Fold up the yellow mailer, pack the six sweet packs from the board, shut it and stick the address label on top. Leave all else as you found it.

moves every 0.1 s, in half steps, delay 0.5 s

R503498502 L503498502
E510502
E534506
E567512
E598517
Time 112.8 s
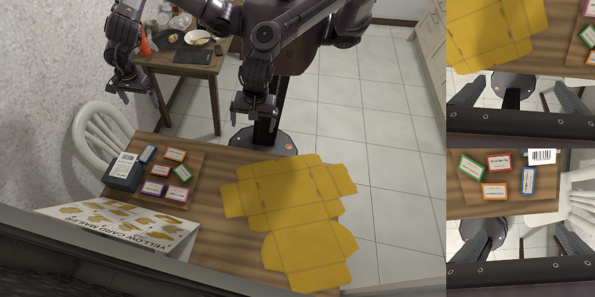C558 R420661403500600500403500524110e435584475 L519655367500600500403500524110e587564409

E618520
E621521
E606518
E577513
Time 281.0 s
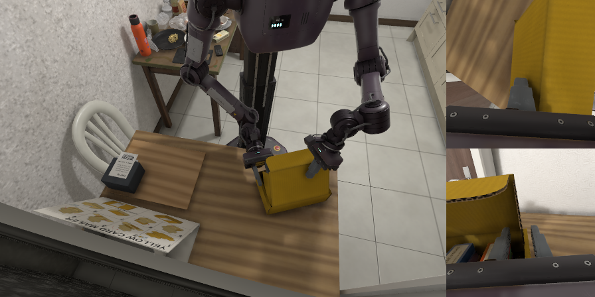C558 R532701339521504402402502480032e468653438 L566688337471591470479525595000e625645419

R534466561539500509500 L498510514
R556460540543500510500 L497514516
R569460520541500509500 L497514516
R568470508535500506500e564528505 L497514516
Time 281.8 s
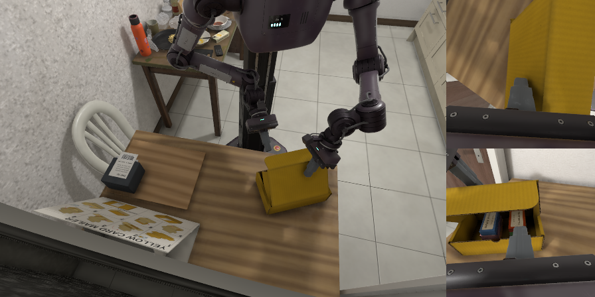C558 R538691367520544412402500478000e455644452 L566690340471591470479525595000e625646421

R508536479 L499502506
R503530480
R503524480
R503520484 L499502506
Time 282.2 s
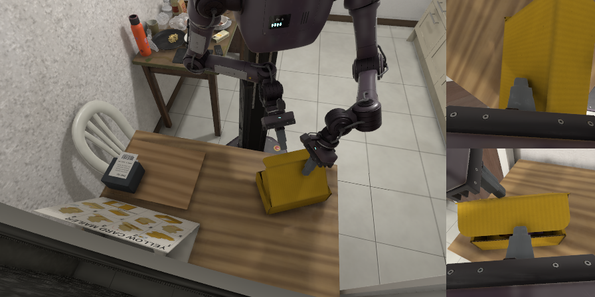C558 R551690365518558421402501478000e469650452 L565693342471591470479525595000e626647424

R502518490 L499506508
R501520494 L498510510
R500518498 L498512512
R500514500 L498512512
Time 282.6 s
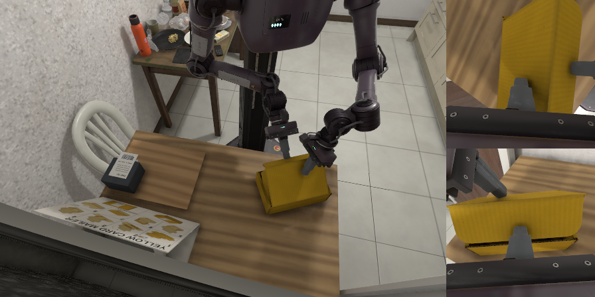C558 R554698359518558420402501478000e474653448 L565693343471591470479525595000e626647425

R500508500 L498512510
R500506502 L498514512
R500506502 L498516512
R499504504 L498518512
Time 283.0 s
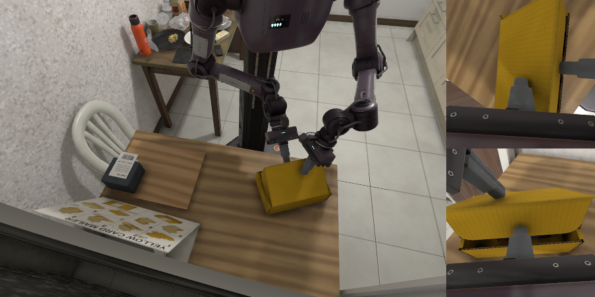C558 R554702358518558421402501478000e475653447 L565695344471591470479525595000e627648427

R494500509498500500500 L498520512
R482494523 L498520512
R460486531498498502500 L498520510
R428482528494492511500 L498522510
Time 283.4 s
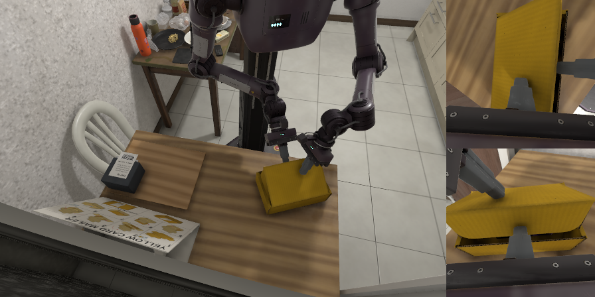C558 R554704359518558421402501478000e475653447 L564697346471591469479525594000e628648428

R402478517491488519500e399462496 L499526508
R390476511490486521500 L499526508
R388478511490486521500 L499522506
R388480515490488521500 L499522504
